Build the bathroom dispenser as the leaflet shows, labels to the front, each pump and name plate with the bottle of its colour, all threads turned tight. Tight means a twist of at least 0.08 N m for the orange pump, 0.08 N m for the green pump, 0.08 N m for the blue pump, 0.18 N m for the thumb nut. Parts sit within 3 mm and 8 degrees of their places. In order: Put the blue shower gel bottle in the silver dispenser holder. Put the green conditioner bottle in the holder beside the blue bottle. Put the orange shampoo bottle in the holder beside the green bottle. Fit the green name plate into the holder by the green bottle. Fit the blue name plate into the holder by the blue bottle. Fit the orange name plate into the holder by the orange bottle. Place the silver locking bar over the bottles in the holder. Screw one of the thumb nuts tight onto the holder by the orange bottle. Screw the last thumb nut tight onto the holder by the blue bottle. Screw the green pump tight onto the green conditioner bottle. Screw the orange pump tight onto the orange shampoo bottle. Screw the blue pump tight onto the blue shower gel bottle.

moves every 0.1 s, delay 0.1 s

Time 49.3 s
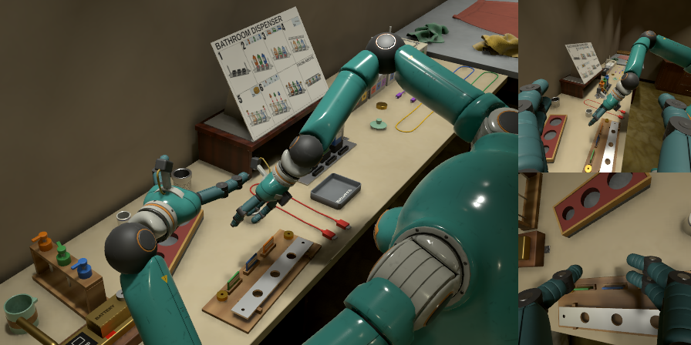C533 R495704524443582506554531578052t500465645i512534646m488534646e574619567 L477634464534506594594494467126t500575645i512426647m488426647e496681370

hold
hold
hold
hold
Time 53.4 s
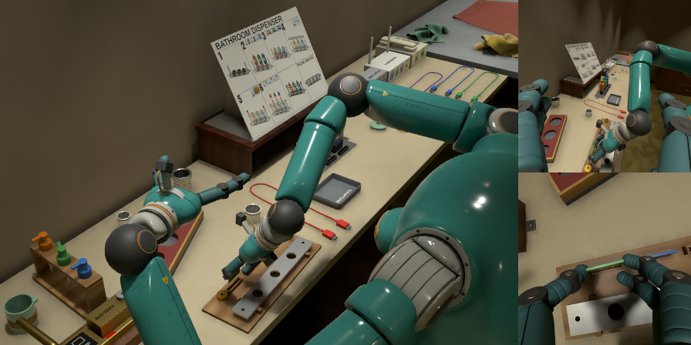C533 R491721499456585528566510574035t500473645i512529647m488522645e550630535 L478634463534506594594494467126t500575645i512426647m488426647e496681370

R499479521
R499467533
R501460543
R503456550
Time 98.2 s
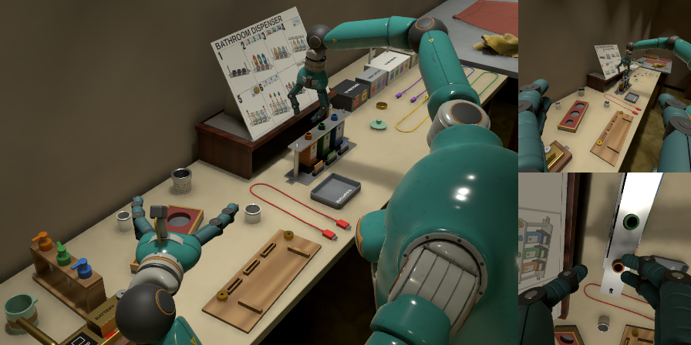C533 R533692635487599505594514468040t500470645i512528646m488527646e605620596 L473634437509506599600494492126t500575645i512426647m488426647e515681351

R457491458510473508500t500505499i500496500m500496500
R459494455510473507500t500499501i500501501m500501501
R461495453510473505500i500501501m500501501e488492497
R464497451511473504500m500501500
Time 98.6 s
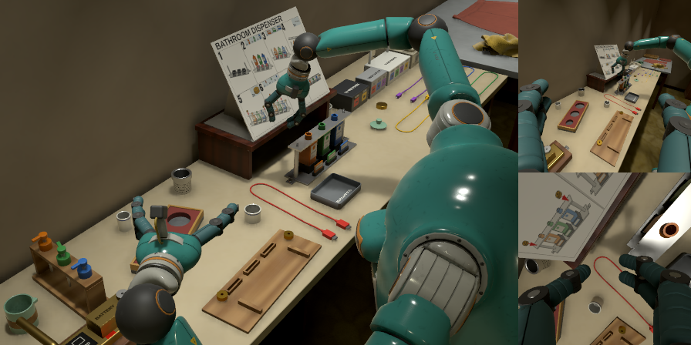C533 R515688616473595512596526510035t500474645i512525646m488525647e604618595 L473634437509506599600494492126t500575645i512426647m488426647e515681351

R466498449512473503500
R469501447512474502500
R470502446511474500500
R473504445511473499500e468491491
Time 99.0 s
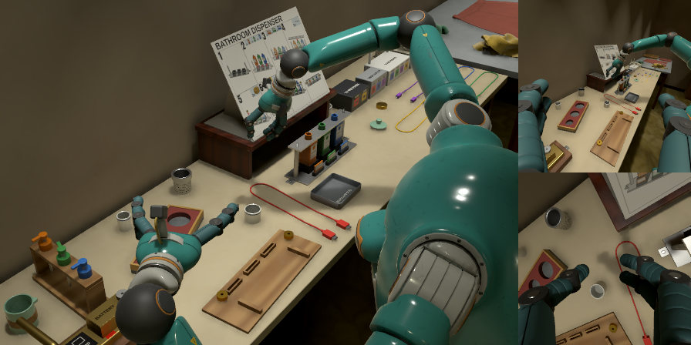C533 R501688593463592516582524552036t500473646i512526647m488526646e596615594 L473633437509506599600495492126t500575645i512426647m488426647e515681351

R475505444512473498500
R478505443512474497500
R480507442511474496500
R482510442510474494500e457494479
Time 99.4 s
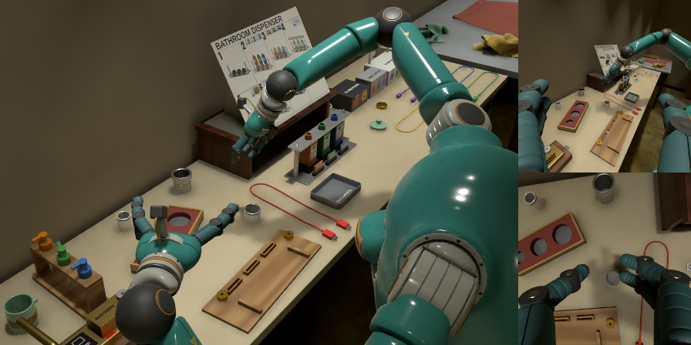C533 R491690568460590517555509583036t500473646i512526647m488526646e581612589 L473633437509506599600495492126t500575645i512426647m488426647e515681351

R484511441510475493500e456494475
R486512441509475492500e457496472
R489514441508475491500e459500471
R491515441506474490500e460502467
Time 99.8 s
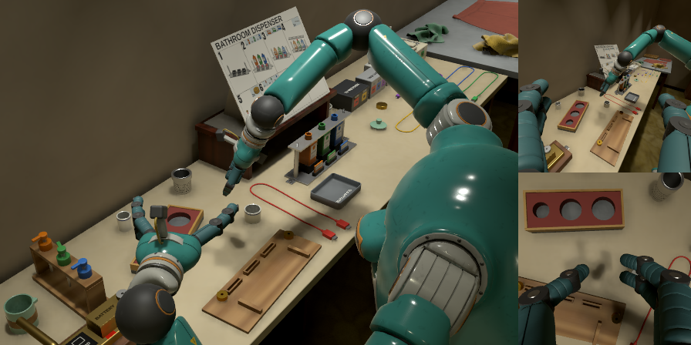C533 R485695543464592516519491598036t500473646i512526647m488526646e561610578 L473633437509506599600495492126t500575645i512426647m488426647e515681351

R492518442505474489500
R493518443504475489500
R496523443502475487500
R497525445500475486500
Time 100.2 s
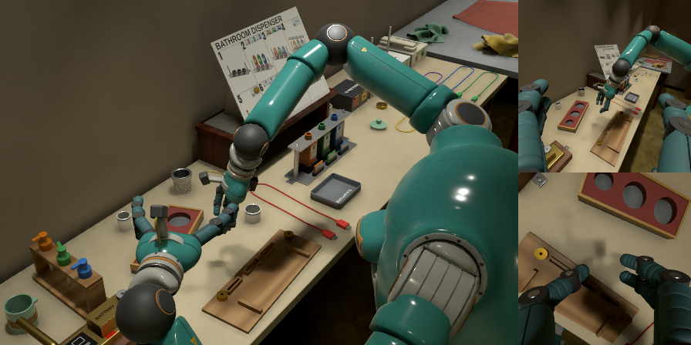C533 R483703517474596511479483596036t500473646i512526647m488526646e544613563 L473634437509506599600495492126t500575645i512426647m488426647e515681351

R499527448498476486500
R500530453496477486500
R500531462496480487500
R501528476497486491500
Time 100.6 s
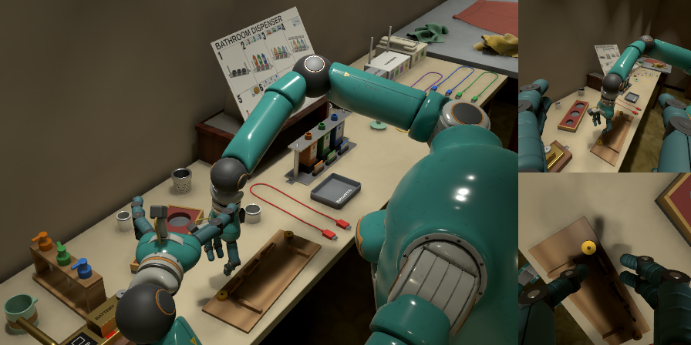C533 R483714497491600503447493585036t500473646i512526647m488526646e532625549 L473634437509506599600494492126t500575645i512426647m488426647e515681351

R501522490498492496500
R500512498
R500504500
hold
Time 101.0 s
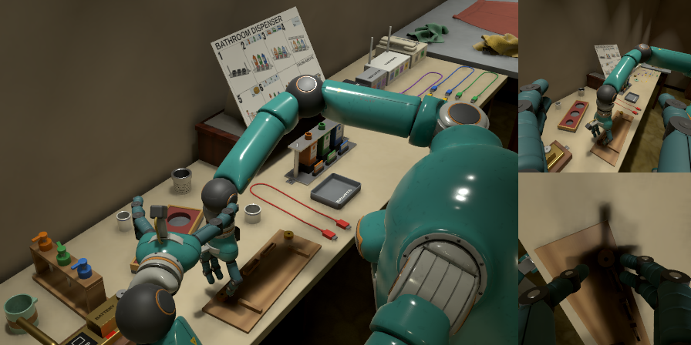C533 R483723491500600499435500576036t500473646i512526647m488526646e528635543 L473633437509506599600495492126t500575645i512426647m488426647e515681351

hold
R499508500
R499517499e497508494
R500520499
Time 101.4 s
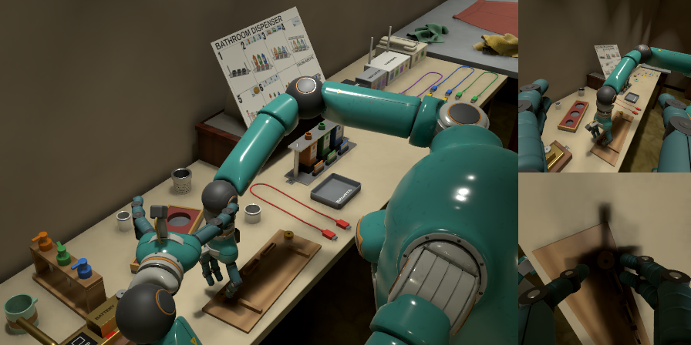C533 R483726490500600499436500576036t500473646i512526647m488526646e528636543 L473634437509506599600495492126t500575645i512426647m488426647e515681351

R500516500501500500500
R500510501
hold
R500500500
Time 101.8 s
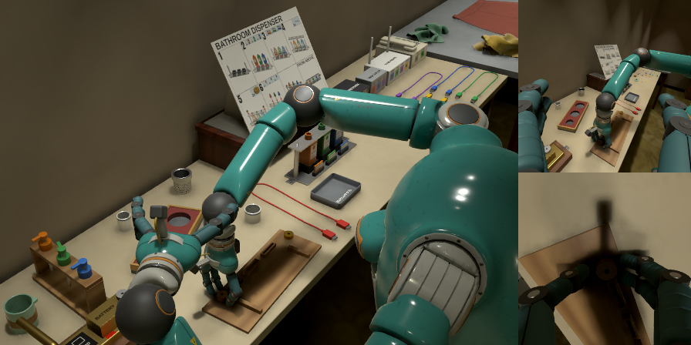C533 R483731490500600500436500577036t500473646i512526647m488526646e527639541 L473634437509506599600494492126t500575645i512426647m488426647e515681351

Rt500505500i500495500m500496501
Rt500513500i500487500m500489501
Rm500488500
Rt500505499i500496499m500496499
Rt500506497i500496498m500494497
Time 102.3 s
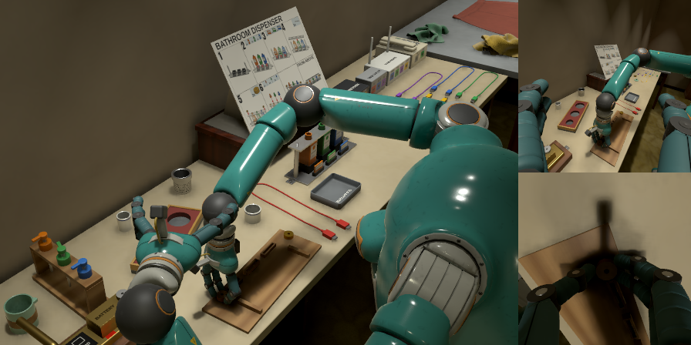C533 R483731490500600500436500577019t500482646i512517647m488519648e527639541 L473634437509506599600495492126t500575645i512426647m488426647e515681351

Rt500510495i500493497m500491496
R500499500
R500491500t500510496i500492497m500490497
R500483500t500509497
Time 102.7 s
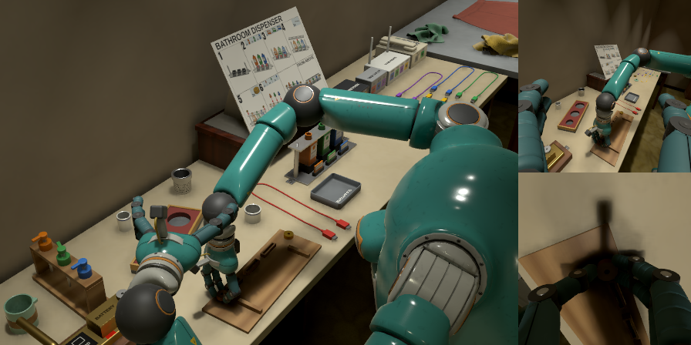C533 R483731490500600500436500576016t500484645i512516646m488518647e527639541 L473634437509506599600494492126t500575645i512426647m488426647e515681351

R500480500t500507498i500494498m500492498
R500481500t500506498i500495499m500493498
R500488500
hold
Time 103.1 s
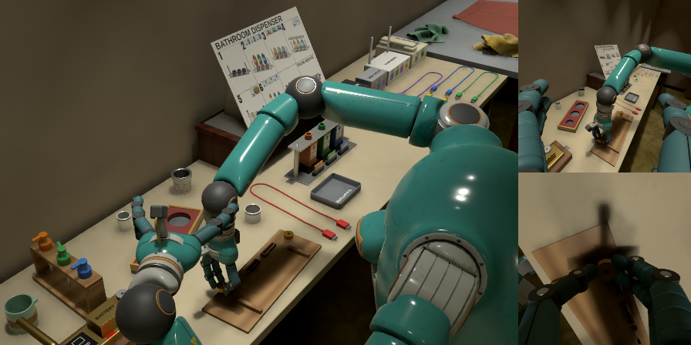C533 R483723490500600500436500576017t500483645i512516646m488518647e528634542 L473634437509506599600495492126t500575645i512426647m488426647e515681351

hold
hold
R503496510
R508492523
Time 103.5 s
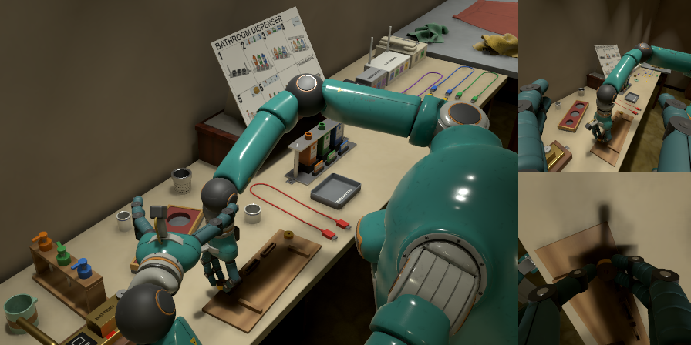C533 R483723491500600500435500576017t500483645i512516647m488518647e528634542 L473634437509506599600494492126t500575645i512426647m488426647e515681351

R513488539
R518485549
R520482555e529481544
R521481557e534481543
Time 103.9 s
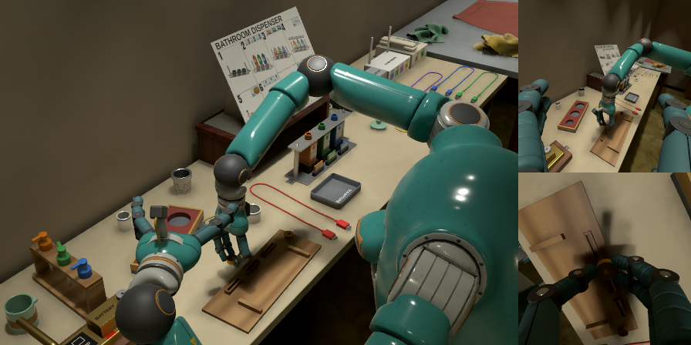C533 R489717509499600500436499576017t500483645i512516647m488518647e535629556 L473634437509506599600494492126t500575645i512426647m488426647e515681351

R521481558e537484541
R522482558e540488539
R522481558500499499500e542489535
R521479558500499499500e543489530
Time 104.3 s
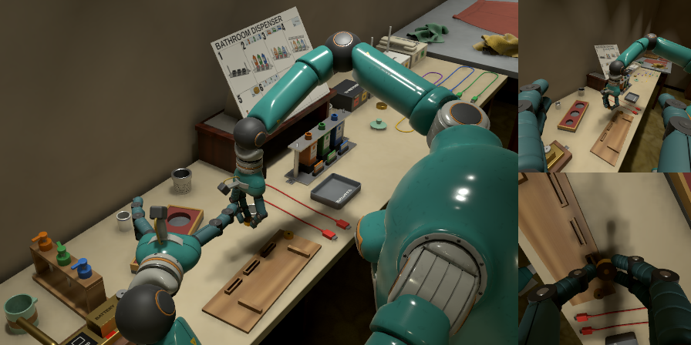C533 R498709534499600500435499576017t500483645i512516647m488518647e551622575 L473634437509506599600494492126t500575645i512426647m488426647e515681351

R521481558e543492526
R522482558e544494523
R522482558
R522482558
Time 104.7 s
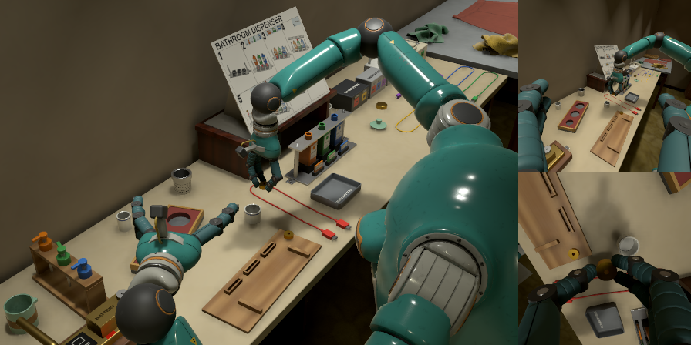C533 R507700559499600499435500576017t500483645i512516647m488518647e571618587 L473634437509506599600494492126t500575645i512426647m488426647e515681351

R521481558
R522483558
R522484558501499499500e530498505
R522485558
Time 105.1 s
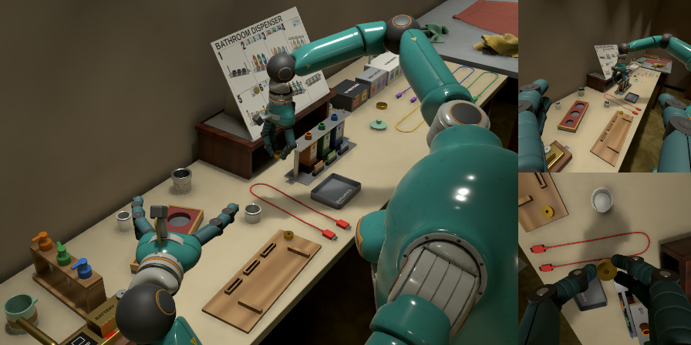C533 R517692585500600499435500576017t500483645i512516647m488518647e588618593 L473634437509506599600495492126t500575645i512426647m488426647e515681351

R522488558
R522492557
R519499548501499500500
R515506536
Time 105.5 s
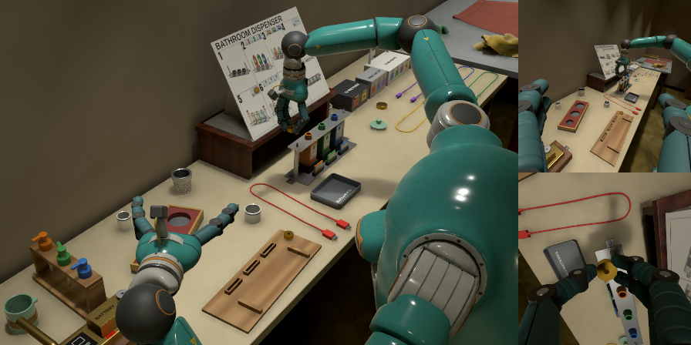C533 R526688610500600500434500575017t500483645i512516647m488518647e598619595 L473634437509506599600495492126t500575645i512426647m488426647e515681351

R508513520
R503516508
R500511502
hold
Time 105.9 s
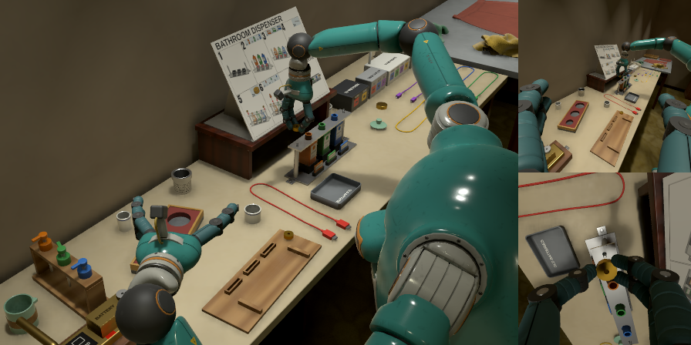C533 R528693618500600500433500575017t500483645i512516647m488518647e599621596 L473634437509506599600494492126t500575645i512426647m488426647e515681351

hold
hold
R500506499500499500500
R501512499
R502514500
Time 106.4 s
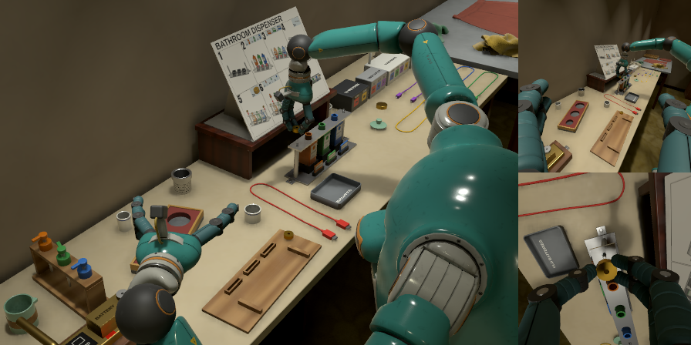C533 R528695618499600500433499574017t500483645i512516647m488518647e599622596 L473633437509506599600495492126t500575645i512426647m488426647e515681351

R502513500e498500499
R501510499
R500507499500499501500
R501507500
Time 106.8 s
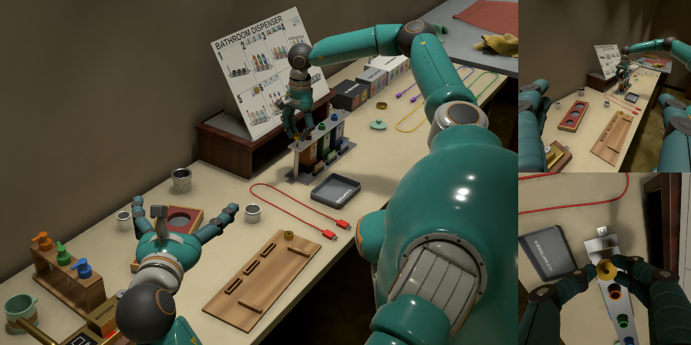C533 R529700617499600500433500574017t500483645i512516647m488518647e599622596 L473633437509506599600495492126t500575645i512426647m488426647e515681351

R501506501
R500505500
R500505500
R500503500
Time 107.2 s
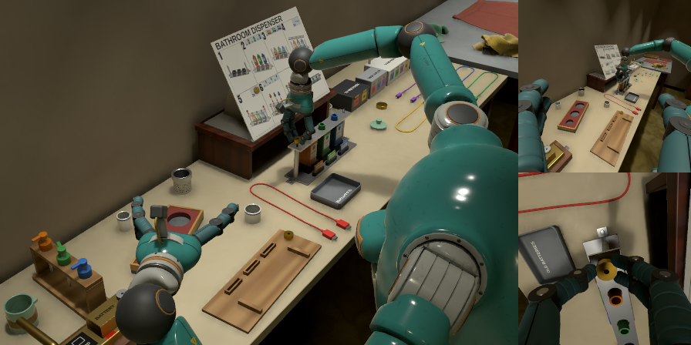C533 R529703617499600500432499573017t500483645i512516647m488518647e599623596 L473634437509506599600494492126t500575645i512426647m488426647e515681351

hold
hold
R500502500
R500504500
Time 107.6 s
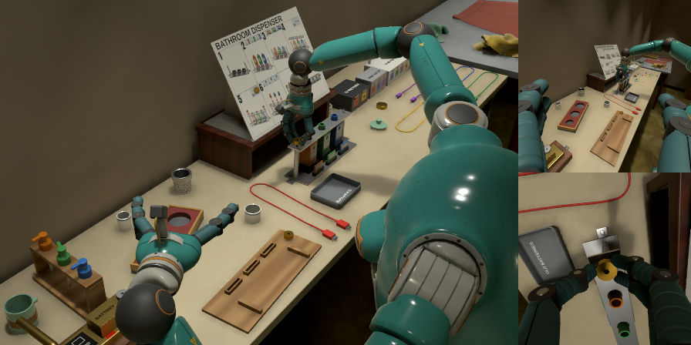C533 R529704617499600500432499573017t500483645i512516647m488518647e598623596 L473634437509506599600494492126t500575645i512426647m488426647e515681351

R500504500
R500503500500504500500
R500501499500523500500
R500501499500544500500
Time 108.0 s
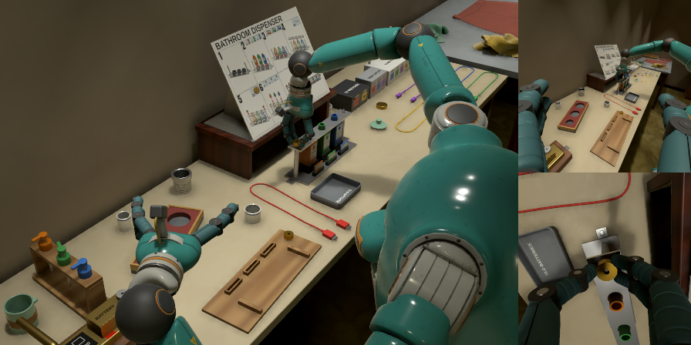C533 R529705618499600500434499575017t500483645i512516647m488518647e598624596 L473634437509506599600494492126t500575645i512426647m488426647e515681351

R499501499500554500500t500508497i500494497m500492497
R499501499500556500500t500509497i500493497m500491497e496496500
R499500499500556500500m500490497
R499500499500556501500
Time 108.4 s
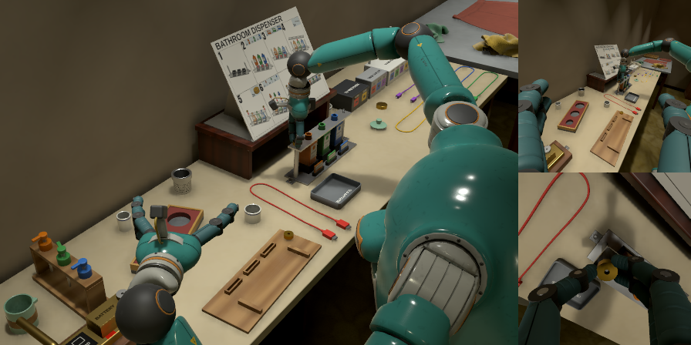C533 R529705617500600501501499600016t500484645i512516646m488518647e597623596 L473634437509506599600494492126t500575645i512426647m488426647e515681351

R499500500500556501500
R500500500500556500500e496495499
R500500500500556500500
R500500500501556500500
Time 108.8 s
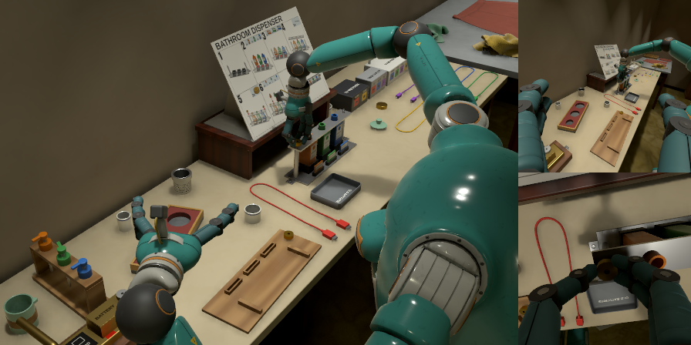C533 R528705618500600500575500566016t500484645i512516646m488518647e596622596 L473633437509506599600494492126t500575645i512426647m488426647e515681351

R500500500501556500500
R500500500500556500500
R500500500500556500500e497495499
R501500500500556500500
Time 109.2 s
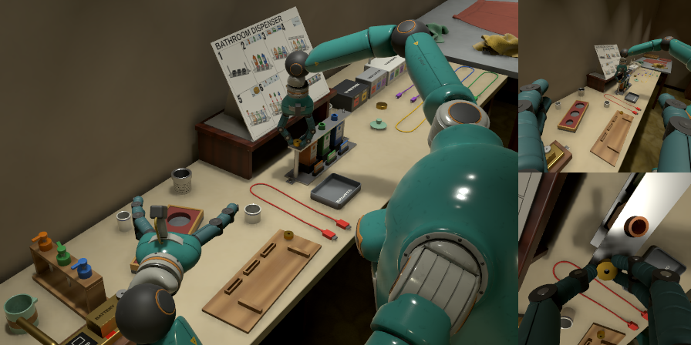C533 R528705618501600500599499489016t500484645i512516646m488517647e594622595 L473634437509506599600494492126t500575645i512426647m488426647e515681351

R500500499500556500500
R500500499500555500500
R501500499501555500500
R501500499501556500500
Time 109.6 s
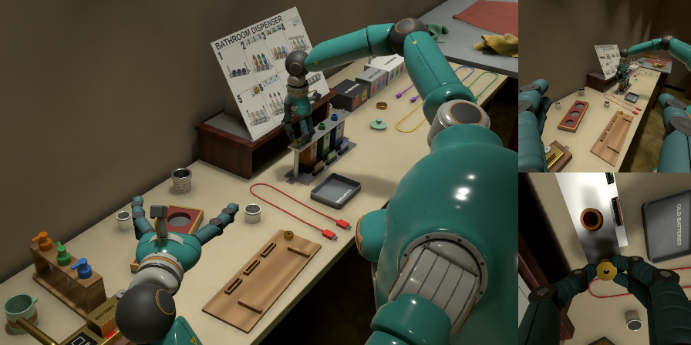C533 R529705619502600499558498419015t500483645i512515646m488517646e593620595 L473634437509506599600494492126t500575645i512426647m488426647e515681351

R501500499500556501500
R501500499500556501500
R501500499500556500500
R500500499500556500500e503502501
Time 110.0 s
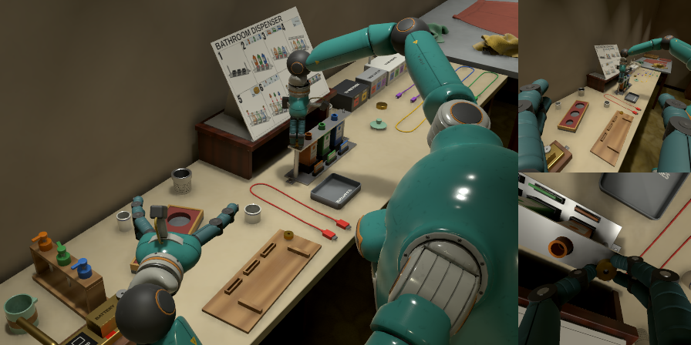C533 R529705619500600498479499402015t500483645i512515646m488517646e594620595 L473634437509506599600495492126t500575645i512426647m488426647e515681351

R500500498501556500500
R501500498501556500500i500495499m500494498
R500500498500555501500t500510496m500493498
R500500498500552501500
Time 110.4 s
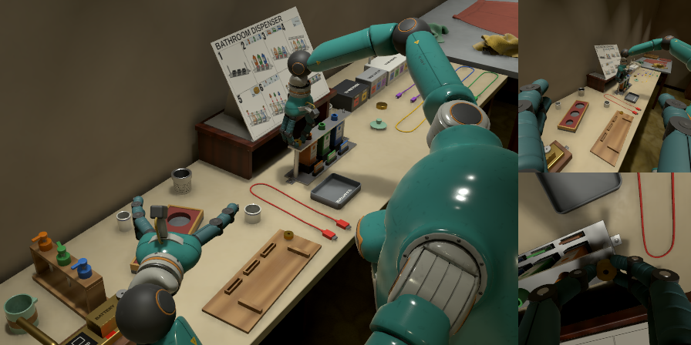C533 R529705618500600499413499451016t500483645i512515646m488517646e595620595 L473633437509506599600495492126t500575645i512426647m488426647e515681351

R500500499500533500500i500495498m500492497e498496498
hold
R500500499500502500500
hold
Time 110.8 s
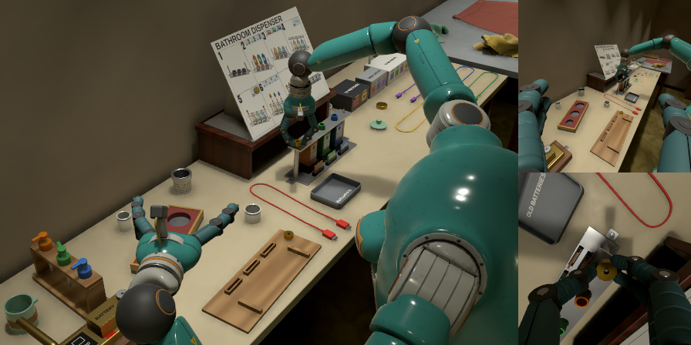C533 R529705618500600499400500498015t500483645i512515646m488517647e595619595 L473634437509506599600494492126t500575645i512426647m488426647e515681351

hold
Rt500507497i500496498m500494498
Rt500502499i500498499m500498499
Rt500499500i500501500m500501500
Rt500498500i500502500m500502500
Rt500497500i500504500m500503500
Rt500496500i500505500m500504500
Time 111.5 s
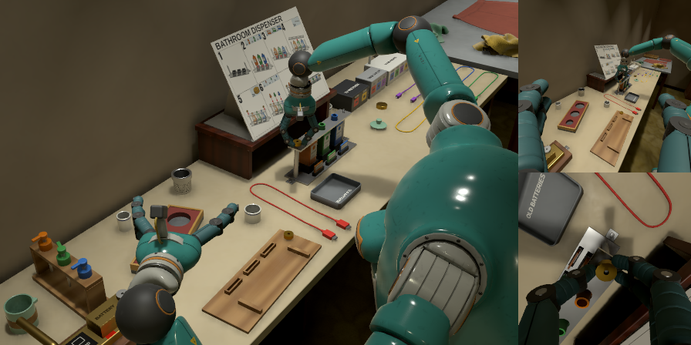C533 R529705618499600499400499499020t500481645i512517646m488520647e595619595 L473634437509506599600495492126t500575645i512426647m488426647e515681351

Rt500495500i500506500m500505500
Rm500503500
Ri500503501m500501500
hold
R500500501500496500500t500499500
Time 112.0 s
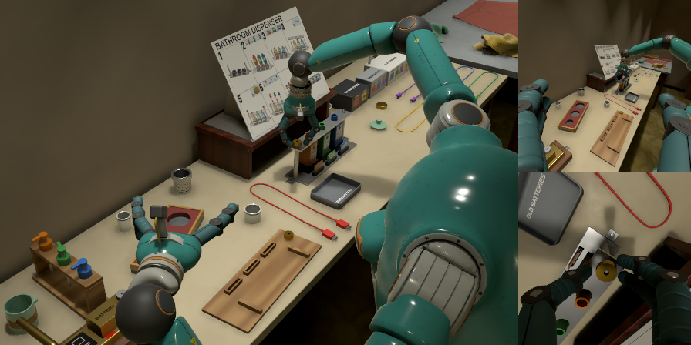C533 R529705618499600499400499499030t500476645i512523646m488524647e595619595 L473634437509506599600495492126t500575645i512426647m488426647e515681351

R500500501500476500500
R500500501500454499500
R500500501500444499500
R499500501500442499500
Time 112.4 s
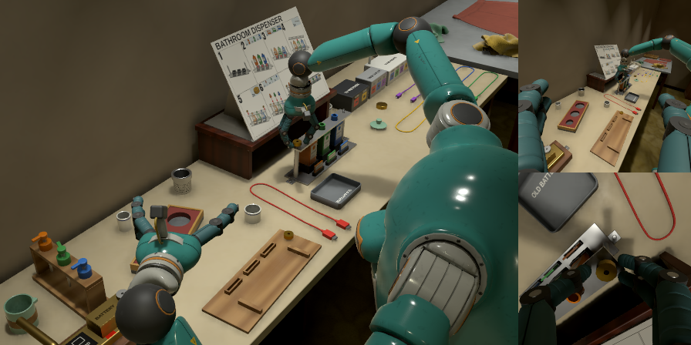C533 R529705618500600499407500464031t500475645i512524647m488524647e595620595 L473634437509506599600495492126t500575645i512426647m488426647e515681351

R499500502500441500500e497501499
R499500501499441500500
R498499501500442500500
R499501501500442499500
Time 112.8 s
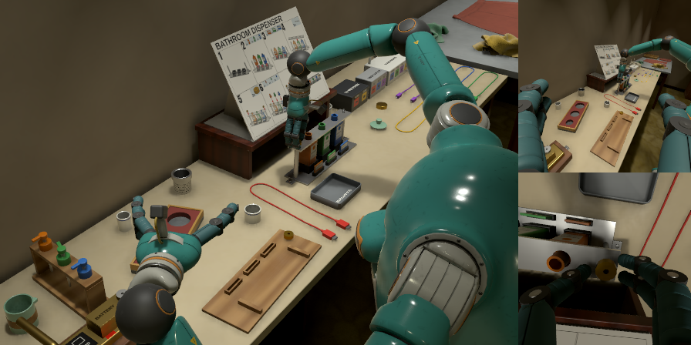C533 R529705618500600499468499405031t500475645i512524647m488524647e595621595 L473633437509506599600495492126t500575645i512426647m488426647e515681351

R499500500500442499500
R499500499500442499500
R499500499499441500500
R499500499499441500500e500500501
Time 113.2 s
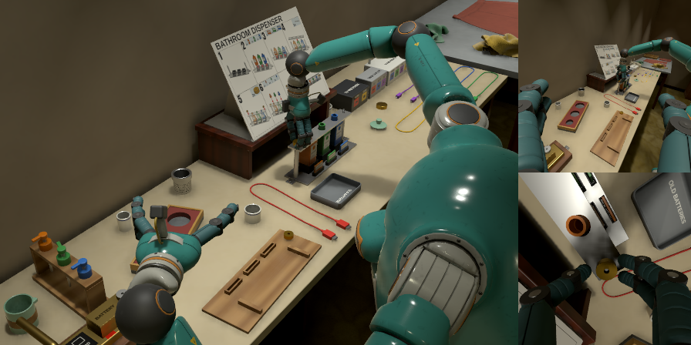C533 R529705619501600500552500415031t500475645i512524647m488524647e595623596 L473634437509506599600494492126t500575645i512426647m488426647e515681351

R499500500500442500500
R498499499500442500500
R500501499500442499500
R500500498500442499500
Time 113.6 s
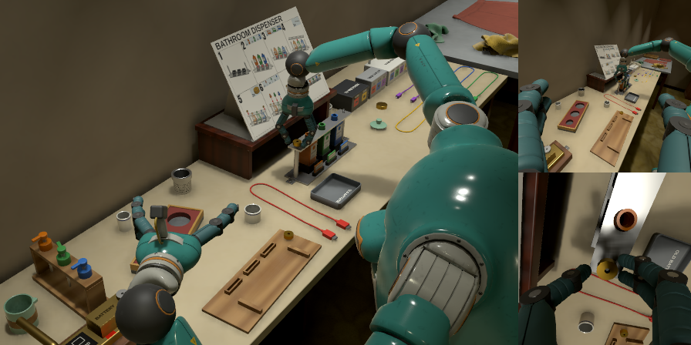C533 R528705618500600500597500475031t500475645i512524647m488524647e596623596 L473634437509506599600494492126t500575645i512426647m488426647e515681351

R501500499499442499500e503499500
R501500499499441500500
R500500499499441500500
R501500499500442499500
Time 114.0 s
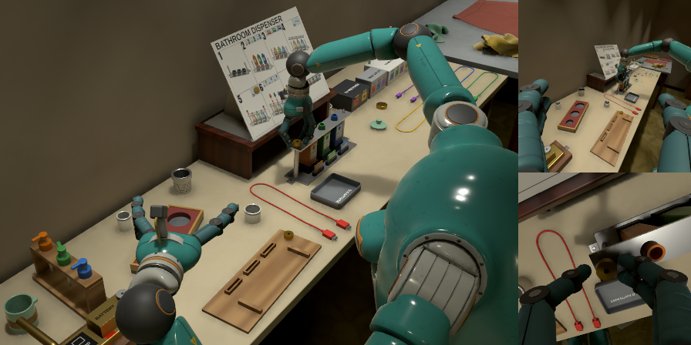C533 R528705618500600500574500567031t500475645i512524647m488524647e597624596 L473633437509506599600495492126t500575645i512426647m488426647e515681351

R501500500500442499500
R501500500499442499500e501500500
R502500500499442499500
R501500500500442500500
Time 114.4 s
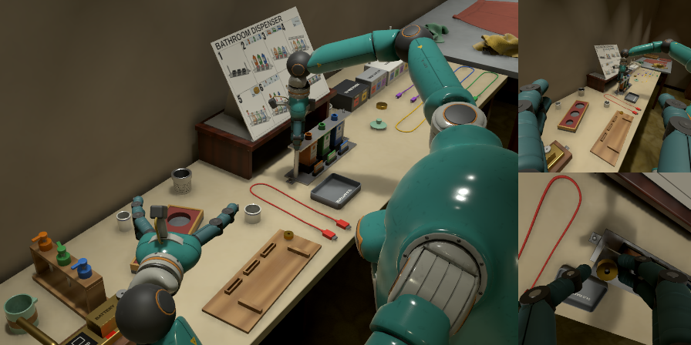C533 R529705618500600500497500600031t500475645i512524647m488524647e597625597 L473633437509506599600495492126t500575645i512426647m488426647e515681351

R501501501500442499500
R500500501500446499500t500504500i500495500m500495500
R500500500499466500500t500511500i500489500m500489500e500498500
R501500500499487500500t500506498i500494498m500495498
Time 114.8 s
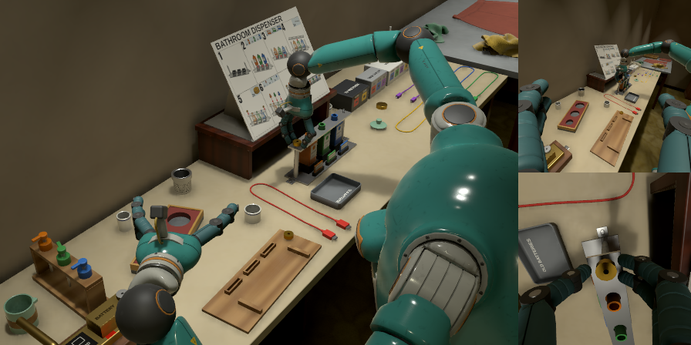C533 R529705618500600500429500570031t500475645i512524647m488524647e598626597 L473634437509506599600494492126t500575645i512426647m488426647e515681351

Rt500501500i500497499m500497499
Rt500505499i500496499m500495499
Rt500515495i500488497m500487497
Rt500524489i500481493m500480493
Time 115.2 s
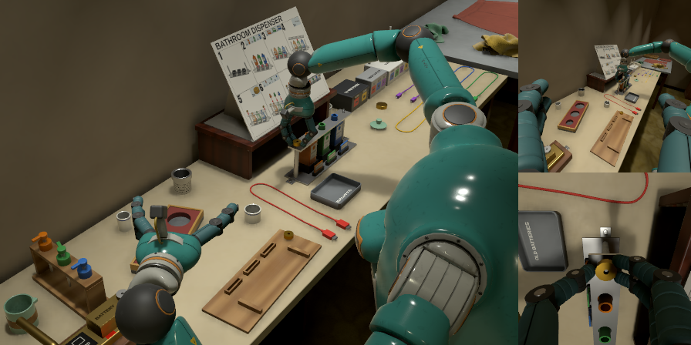C533 R529705618500600500416500554019t500481645i512517646m488518646e598626597 L473633437509506599600495492126t500575645i512426647m488426647e515681351

Rt500525487i500480491m500479491
R500500500500504500500t500525487i500481492m500479491
R500500500501524500500
R500500500501546500500
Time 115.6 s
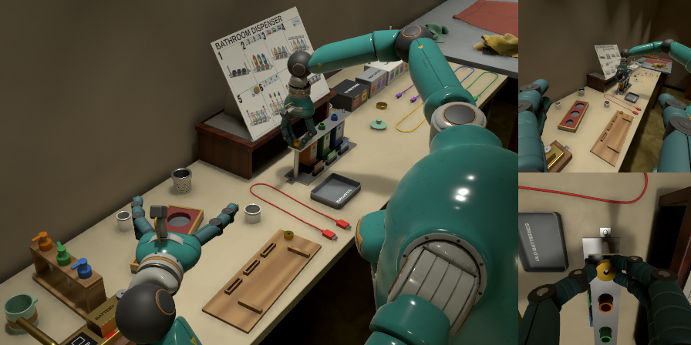C533 R529705618500600500417500556015t500484645i512514646m488517647e598626597 L473634437509506599600495492126t500575645i512426647m488426647e515681351

R499500500500556500500t500524488
R499500500500558501500
R500500499500559501500e498497500
R500500499500559501500
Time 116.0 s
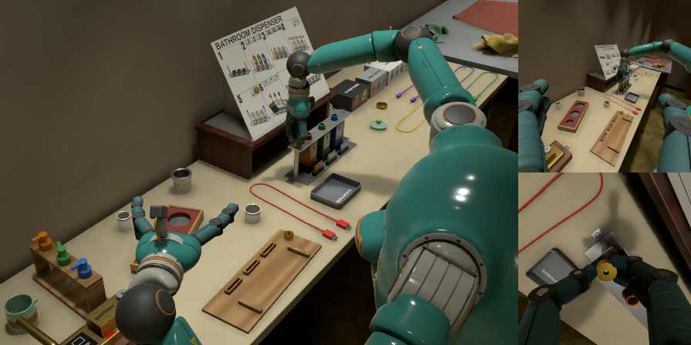C533 R529706618500600500479500598014t500484645i512514646m488517647e598626597 L473634437509506599600494492126t500575645i512426647m488426647e515681351

R499500500500558500500
R500500500500558500500
R500500499500559501500e498497500
R500500499500559501500
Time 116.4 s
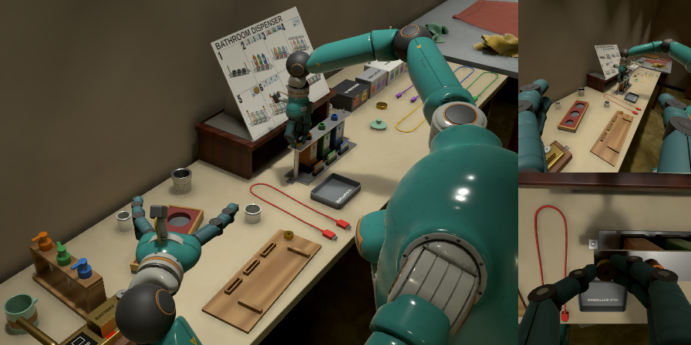C533 R528706618500600500562500579014t500484644i512514646m488517647e597625597 L473634437509506599600494492126t500575645i512426647m488426647e515681351

R500500499500558500500
R500500500500558500500e497496499
R500500499500558501500
R500500499501559501500
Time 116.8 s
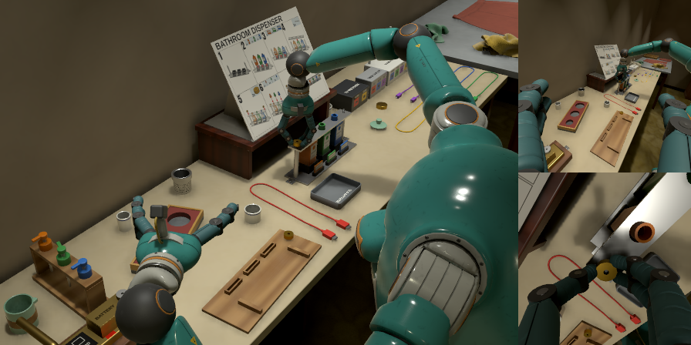C533 R528706618500600500600500503014t500484645i512514646m488517647e596624596 L473633437509506599600494492126t500575645i512426647m488426647e515681351

R500500499500559501500
R500499499500558501500
R500500499500558500500e498495499
R499500499500558500500
